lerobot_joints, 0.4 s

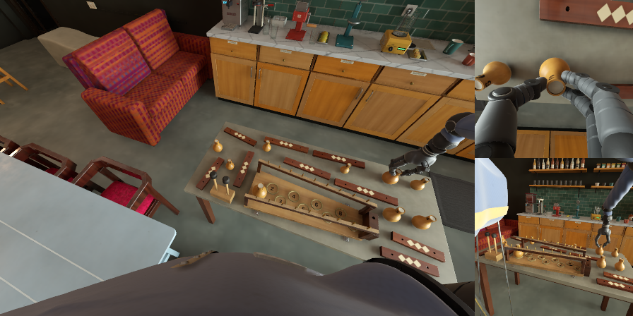R joints 85 68 -123 66 -54 13 22, 665 -846 97, 1 0 -100, 32 95 0, 21, tips 0 -21 177, 15 22 178, -15 22 178. Torso joints 888. Base. Camera 128 -8 933, 57 4 -82, 5 -100 -1
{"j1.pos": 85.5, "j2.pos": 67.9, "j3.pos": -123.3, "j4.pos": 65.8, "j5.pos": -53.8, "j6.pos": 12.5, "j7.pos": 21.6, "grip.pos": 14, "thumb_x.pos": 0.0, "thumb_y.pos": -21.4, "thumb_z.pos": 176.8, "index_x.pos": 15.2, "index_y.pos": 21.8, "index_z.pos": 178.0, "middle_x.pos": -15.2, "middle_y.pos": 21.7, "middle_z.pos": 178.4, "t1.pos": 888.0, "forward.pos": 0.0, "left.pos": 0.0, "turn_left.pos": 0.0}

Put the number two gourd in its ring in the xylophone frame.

{"j1.pos": 88.8, "j2.pos": 70.4, "j3.pos": -122.1, "j4.pos": 71.7, "j5.pos": -57.5, "j6.pos": 9.1, "j7.pos": 23.1, "grip.pos": 4, "thumb_x.pos": 0.0, "thumb_y.pos": -12.0, "thumb_z.pos": 173.5, "index_x.pos": 15.2, "index_y.pos": 16.4, "index_z.pos": 176.5, "middle_x.pos": -15.2, "middle_y.pos": 13.7, "middle_z.pos": 176.4, "t1.pos": 888.0, "forward.pos": 0.0, "left.pos": -0.1, "turn_left.pos": 0.0}
